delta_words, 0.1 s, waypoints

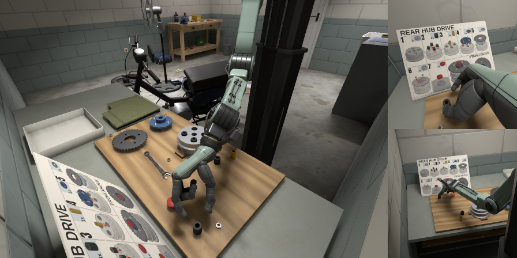R -5 447 285, 13 76 -63, -98 0 -19, 28, tips 19 23 149, 20 89 150, 8 52 90, -13 48 80. Base. Camera 534, -1 56 83, 100 2 0

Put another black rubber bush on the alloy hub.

R right 2 down 11 near 5 tipaway 0 close 4t500505500i500497500m500500500r500499500 B500500500
